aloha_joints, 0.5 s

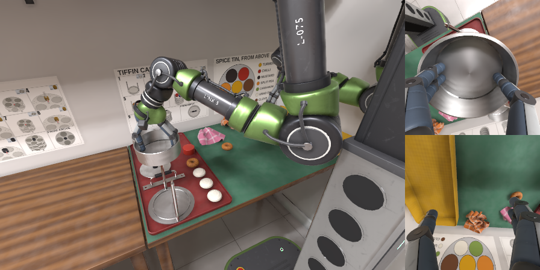R joints -17 -11 123 -44 -104 -94, 416 -202 243, 18 0 -98, -17 99 -3, 126, tips 0 -75 146, 12 74 147, -12 74 147. L joints 37 -24 135 -15 -74 -158, 289 411 246, 0 0 -100, 50 87 0, 87, tips 0 47 148, 12 -57 147, -12 -58 147. Torso joints 777. Base. Camera -228 466 570, 80 -33 -50, -40 -92 -4
[0.642, -0.417, 2.357, -0.267, -1.292, -2.749, 0.69, 0.000, 0.047, 0.148, 0.012, -0.057, 0.147, -0.012, -0.058, 0.147, -0.302, -0.187, 2.155, -0.775, -1.817, -1.632, 1.00, 0.000, -0.075, 0.146, 0.012, 0.074, 0.147, -0.012, 0.074, 0.147, 0.777, 0.000, 0.000, 0.000]

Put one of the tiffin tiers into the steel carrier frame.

[0.606, -0.411, 2.350, -0.366, -1.340, -2.596, 1.00, 0.000, 0.090, 0.133, 0.012, -0.095, 0.130, -0.012, -0.097, 0.129, -0.302, -0.187, 2.154, -0.775, -1.817, -1.632, 1.00, 0.000, -0.075, 0.146, 0.012, 0.074, 0.147, -0.012, 0.074, 0.147, 0.777, 0.000, 0.000, 0.000]
